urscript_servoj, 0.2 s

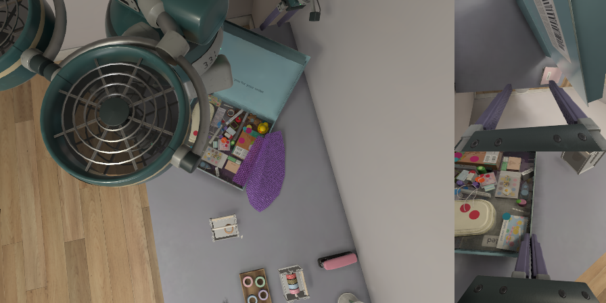R joints -55 -8 24 94 80 -28 87, 64 -245 57, 56 7 -82, 11 -99 -1, 3. L joints 46 91 -59 112 -70 92 -8, 167 315 326, -37 -30 -88, -37 -82 44, 80. Torso joints 701. Camera 356 -269 1111, -10 15 -98, 84 54 0
servoj([-0.9602, -0.1458, 0.4156, 1.6420, 1.3958, -0.4928, 1.5250]) # right
rq_move(246) # right
servoj([0.7952, 1.5856, -1.0347, 1.9488, -1.2165, 1.6022, -0.1376]) # left
rq_move(0) # left
set_torso([0.701])

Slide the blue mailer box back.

servoj([-0.9433, -0.1028, 0.4283, 1.6365, 1.3892, -0.5115, 1.5484]) # right
rq_move(241) # right
servoj([0.7948, 1.5838, -1.0350, 1.9504, -1.2172, 1.6007, -0.1349]) # left
